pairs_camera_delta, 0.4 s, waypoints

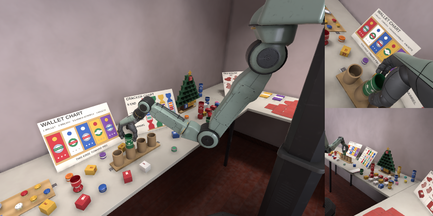R -199 173 1000, 0 90 43, -90 -19 40, 63, tips 20 15 149, 31 97 150, 8 97 150, -13 48 79. Base. Camera 727, -2 -91 -42

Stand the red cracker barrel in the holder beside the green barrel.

position x=+15 y=-49 z=-6 rotation rx=-0.4 ry=+0.3 rz=+0.4 grip=+1 thumb thumb_x=+0 thumb_y=+0 thumb_z=+0 index index_x=+0 index_y=+0 index_z=+0 middle middle_x=+0 middle_y=+0 middle_z=+0 ring ring_x=+0 ring_y=+0 ring_z=+0
